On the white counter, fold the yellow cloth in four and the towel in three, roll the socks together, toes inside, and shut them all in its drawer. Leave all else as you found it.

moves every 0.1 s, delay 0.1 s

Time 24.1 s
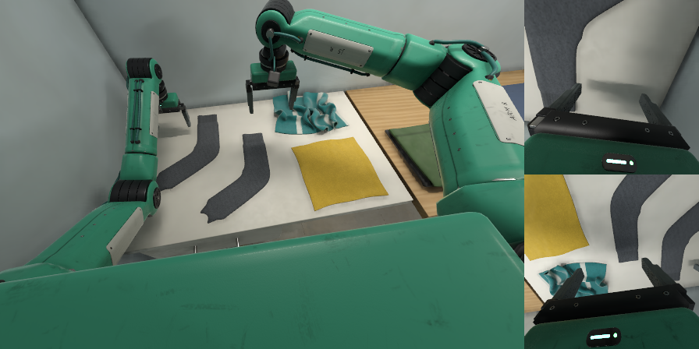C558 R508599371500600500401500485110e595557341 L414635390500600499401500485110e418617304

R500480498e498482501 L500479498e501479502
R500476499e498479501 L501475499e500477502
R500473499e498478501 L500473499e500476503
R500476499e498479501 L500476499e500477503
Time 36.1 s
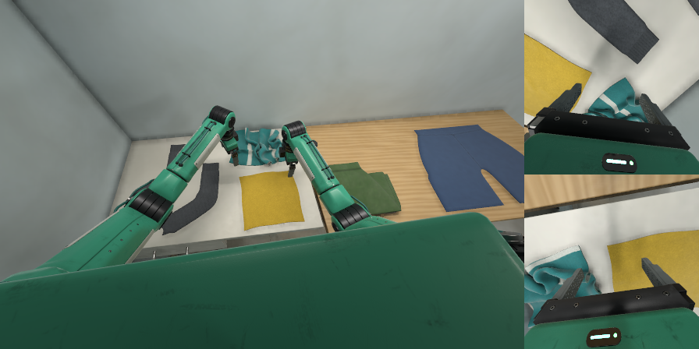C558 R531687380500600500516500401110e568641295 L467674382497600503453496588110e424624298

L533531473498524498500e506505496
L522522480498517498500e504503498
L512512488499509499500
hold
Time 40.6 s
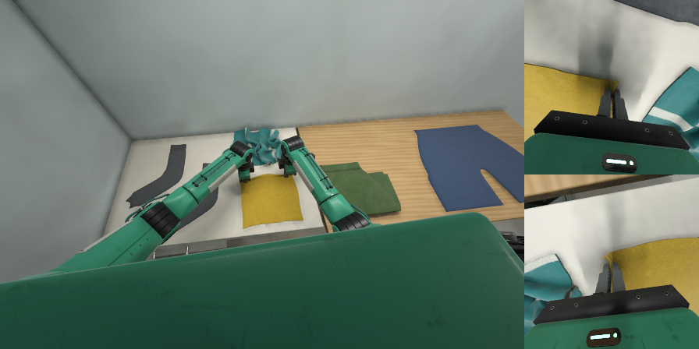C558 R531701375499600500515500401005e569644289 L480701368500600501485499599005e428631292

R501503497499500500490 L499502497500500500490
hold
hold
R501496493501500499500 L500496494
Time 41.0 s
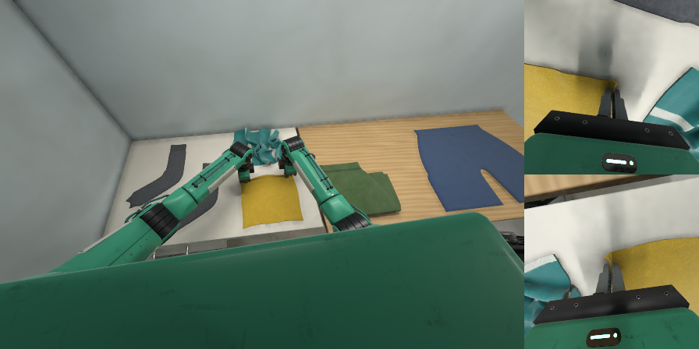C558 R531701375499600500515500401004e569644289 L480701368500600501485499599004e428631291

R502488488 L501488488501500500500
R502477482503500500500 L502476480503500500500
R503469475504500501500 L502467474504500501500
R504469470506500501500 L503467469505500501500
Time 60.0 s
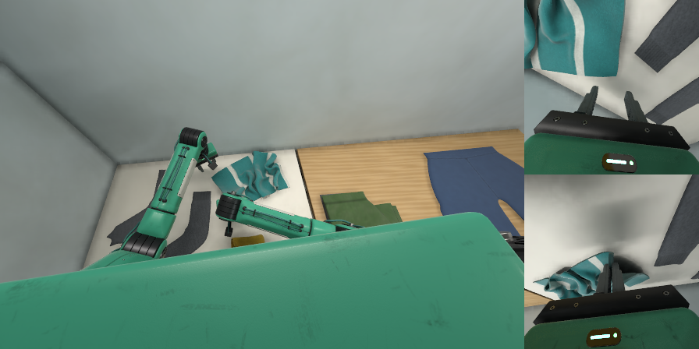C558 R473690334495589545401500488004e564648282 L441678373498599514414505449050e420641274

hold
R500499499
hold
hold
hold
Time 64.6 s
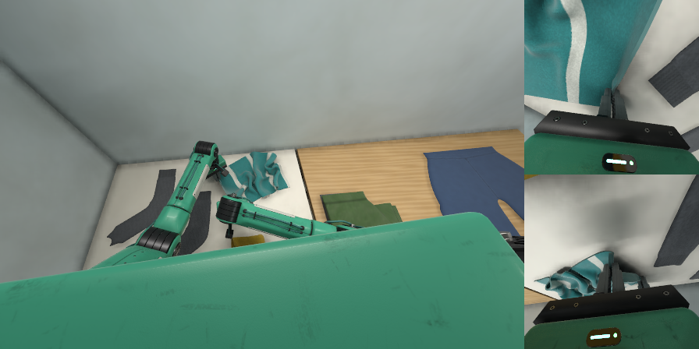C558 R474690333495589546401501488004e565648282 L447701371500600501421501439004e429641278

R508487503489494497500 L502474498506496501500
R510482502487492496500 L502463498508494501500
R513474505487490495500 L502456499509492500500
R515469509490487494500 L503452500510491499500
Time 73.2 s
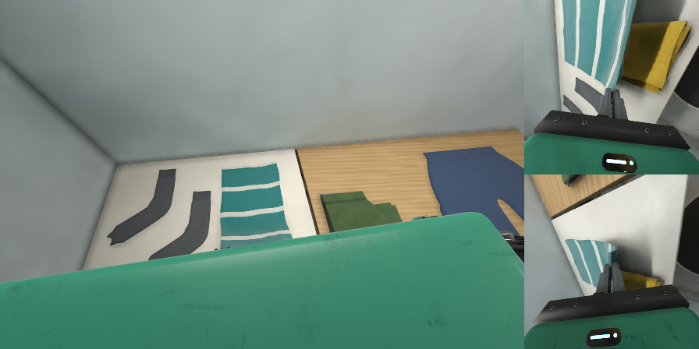C558 R524676291492577564509564424004e616630283 L471677285493577564509564424004e423634172

hold
hold
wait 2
R498497506498499500500 L499497506497500500500
R497495514494499500500 L498495514494500499500
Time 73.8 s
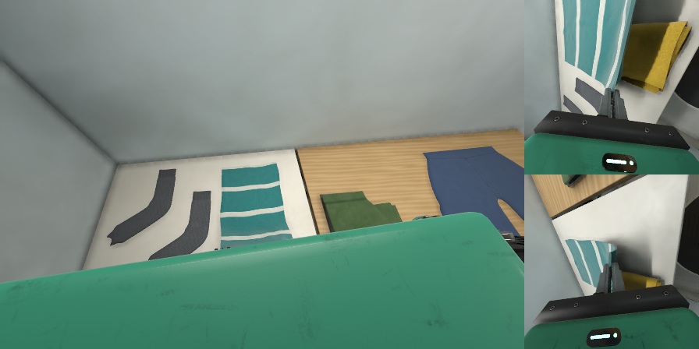C558 R524676291492577564509564424004e617630283 L471676285493577564509564424004e423634172

R496493525490500499500 L496493525490500499500
R495491532487500498500 L494491533487500499500e516529547
R494491536484500498500 L494491536484500498500e519530558
R493494536483500498500 L494494536482500498500e523526563
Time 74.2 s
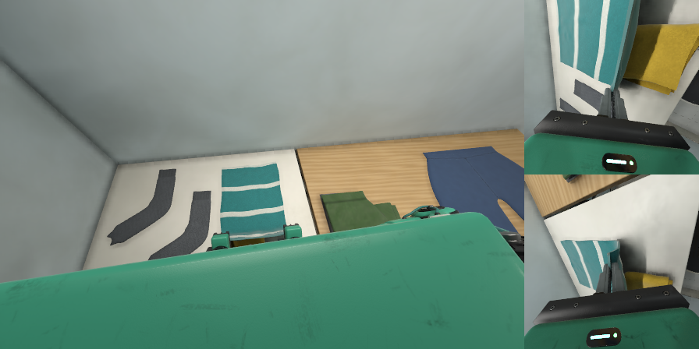C558 R523673301493585553510553416004e617626291 L469674295494584553510554416004e428643186

R494498534482500498500 L494499534481501498500e524521564
R495503531482500497500 L494503531481501498500e521515562
R494506528481500498500 L495507529481500498500e519510560
R494509526481500498500 L496510526482500498500e516506556
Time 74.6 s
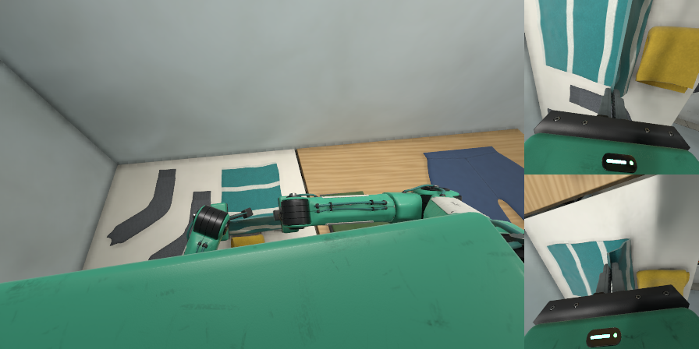C558 R520673316497596528512528405004e614620301 L467673310497596528511528405004e438653213

R495512525482500498500 L496512525482500498500e513502553
R496512523482500498500 L495512523482500498500
R496510517486500499500 L496510517486500498500
R497507511490500499500 L501506514492501498500e481497534
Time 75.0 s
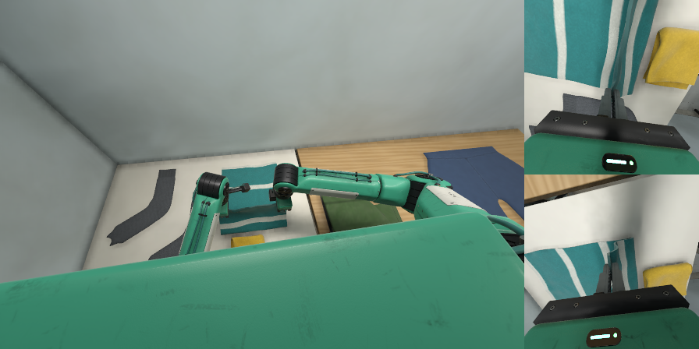C558 R518677326500600504512504401004e609618308 L465677320500600503511503401004e444654235

R498506507492500499500 L501505510493501499500e433492544
R498506508493500499500 L496507505492500499500e432488543
R496508510492500499500 L492511506490499498500e467489532
R497513513488500498500 L496515512487499498500e496491530
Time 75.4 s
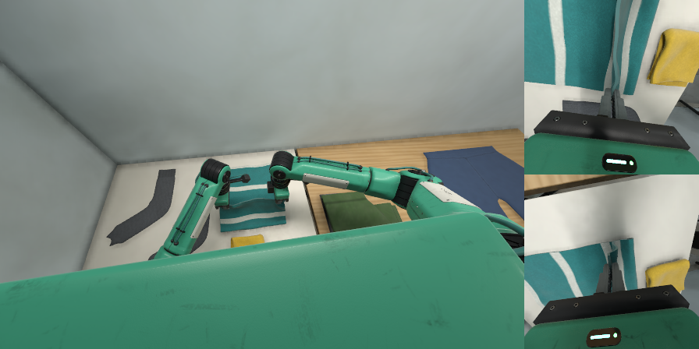C558 R517681332501599486512486402004e605618311 L465681327501599487511487401004e425650252

R498518515485500498500 L498518515484500498500e501488537
R497520516483500498500 L497520516483500498500e501485540
R496519516484500498500 L496520516484500498500e504485538
R496517513487500498500 L496517513486500498500e508486533
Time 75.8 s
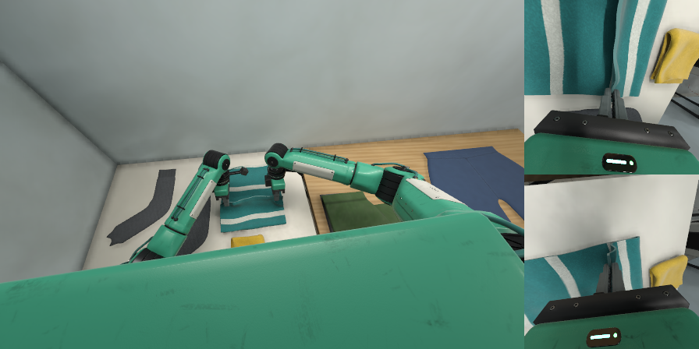C558 R516689339504594465511465407004e594619315 L463689333504594465511465407004e424646266

R498512509490500499511 L497512509490500499511e509488526
R499504505495500500500 L499504505495500500500e505492516
R500498502499500500521 L500498501499500500524e500496508
R500496500 L500496500e497497505
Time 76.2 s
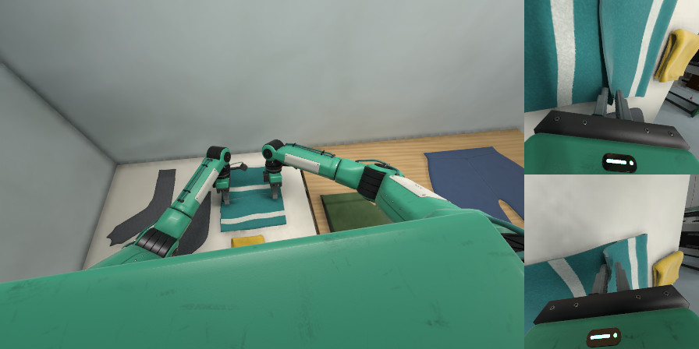C558 R515694343505587450510450414015e585620318 L462695337506586450510450414015e427641276

R499495501501500499505 L499495501501500500505e497496505
R499493504501500500500 L499493504e497496506
R499488508503500501500 L499489509504500500500e494495508
R498480517508500501500 L498480518508500501500e486490513
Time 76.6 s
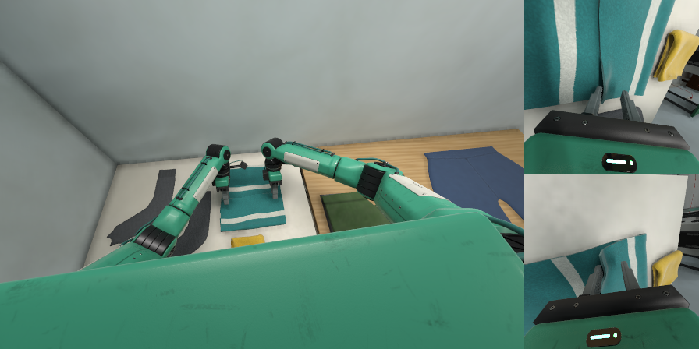C558 R515692345505587451510451414036e585620319 L462693339506587451510450414036e426640278

R497476527512500501503 L497476527511500501503e482485518
R498484538515501501500 L496484536515501501500e488484520
R498495546517502501504 L496495544517501502504e497486518
R498505550518502502500 L496506548518501502500e503489517
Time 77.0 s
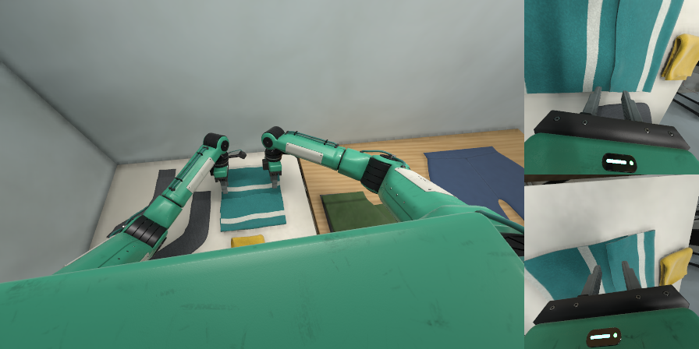C558 R514685357504594466511466407039e587615322 L461685351504594466510466407039e419635284

R499513550518502502500 L497513549518502501500e506490516
R499517547516502502500 L497516546516502501500e509490515
R498519541513501501503 L497518540513502501503e512490515
R497520533510501500500 L497520533510501501500e514489515
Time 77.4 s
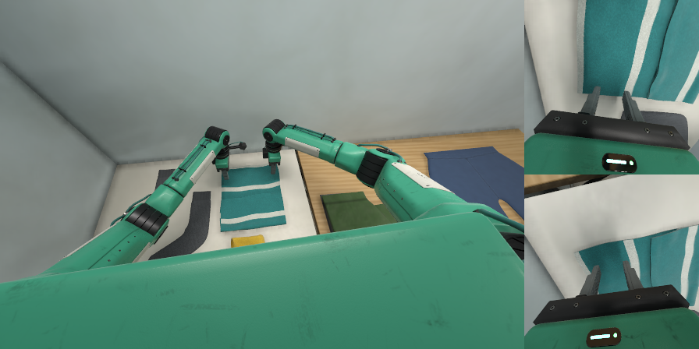C558 R513689378500600490508490401043e582613325 L459690372501599490508490401043e421630291

R498520526506501500500 L497520525506500501500
R498517518503500501500 L498517517503500500500
R499512510 L499512510
R500505503501500500500 L499506504
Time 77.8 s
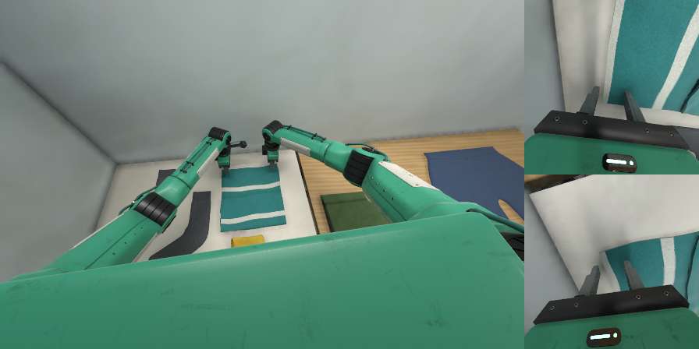C558 R513698391500600499508499400046e573613326 L458698384500600499507499400046e428626297

R500501500 L500501500501500500500
hold
hold
hold
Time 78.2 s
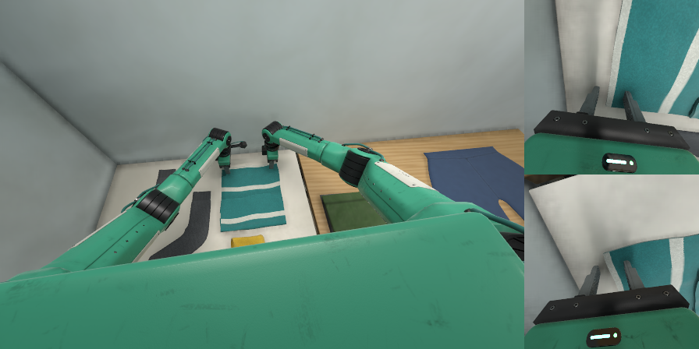C558 R512700392500600500508500400046e571614326 L458700385500600500507500400045e429625298

hold
R501500498 L498500496
R503502498 L496501492
R503502498500501499500 L495502492
R501502498 L497502495
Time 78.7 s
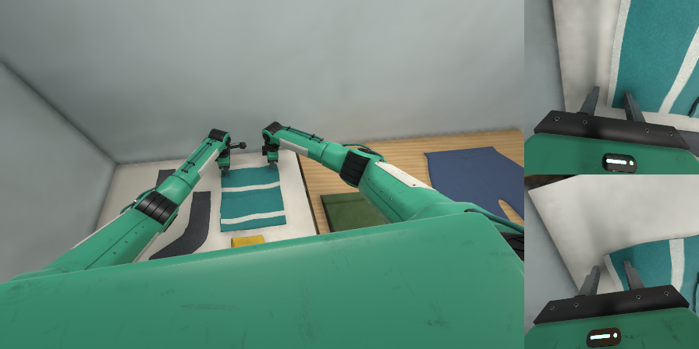C558 R513700392500600500508500400046e572614326 L457700384500600500507500400045e427626296

R500503499500500500500 L498502498
R500503499500500500489 L499502498500500500489
R500502497 L499502496
R501502494501500500490 L499502494500500501483
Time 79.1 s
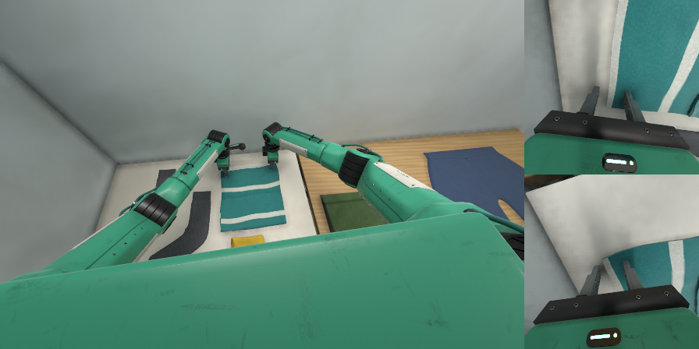C558 R513701392500600500507500400035e571614326 L457701383500600500507500400040e427627296

R501502492501500500490 L499502493
R501503492500500500490 L500502492501500500490
R502503491500500500490 L500502491
R502502491500500500493 L500503492500500500494
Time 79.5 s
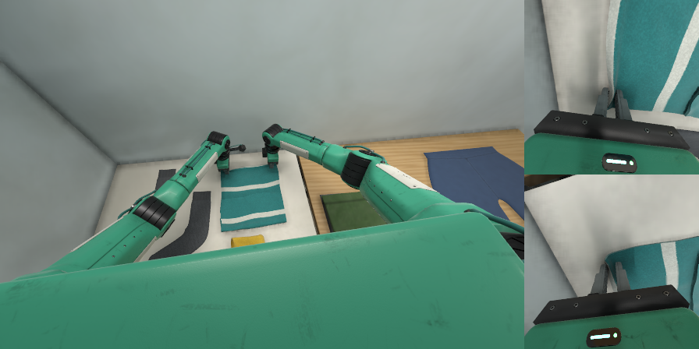C558 R513701390500600500507500400015e573615325 L457701381500600500507500400012e425629294

R501502491500500500493 L499503492499500500494
R501503493 L499502492
R501503494 L499502493
R501502495 L499503495
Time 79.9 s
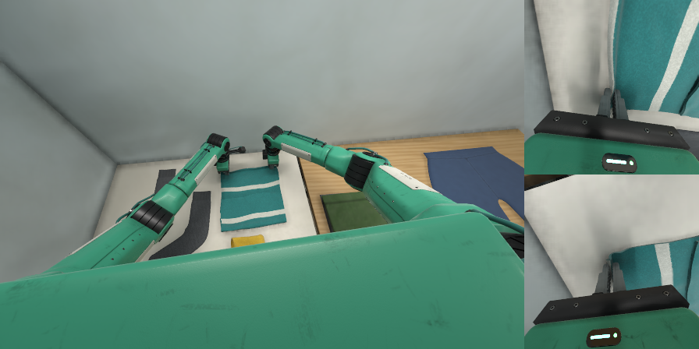C558 R513701387500600501507501400006e575616324 L457701378500600500507500400005e424630292

L499503497500500500490
hold
hold
R502495493 L500496493
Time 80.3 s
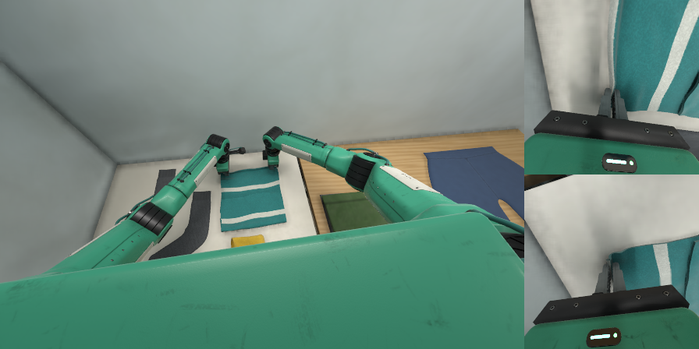C558 R513701387500600501507501400006e576616324 L457701378500600500507500400004e424631291

R502486488 L501487488501500501500
R503474483502500500500 L502475483502500501500
R503465479503500500500 L502466478502500500500
R503462475503500500500 L502463475503500500500
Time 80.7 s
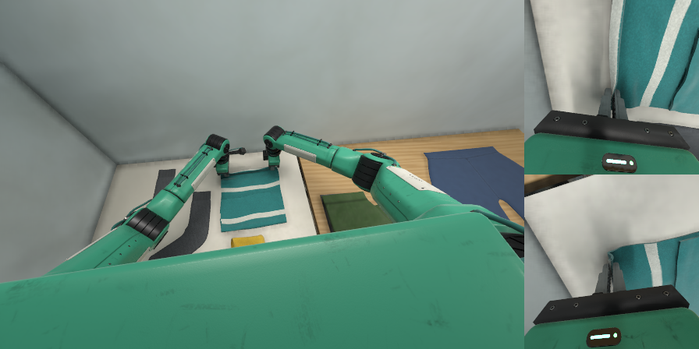C558 R514695382500600502507502400006e583615322 L458695373499600502507502400004e420633286

R502463473503500500500 L502464474504500501500
R503467470504500500500 L503468472505500501500e482506482
R504471467506500500500 L504472469506500500500
R504474464508500500500 L504475465507500500500
